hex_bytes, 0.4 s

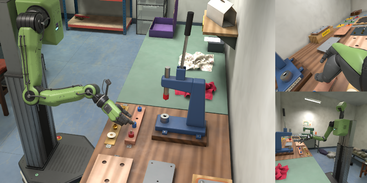R -32 930 1205, 75 64 18, 24 0 -97, 24, tips 15 20 124, 15 74 126, 6 44 74, -10 40 66. Base. Camera 1053, 0 54 84, 100 0 0

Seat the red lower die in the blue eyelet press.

51985E7FA82F8057DBC0C800800800800800800800800800800800800800800800
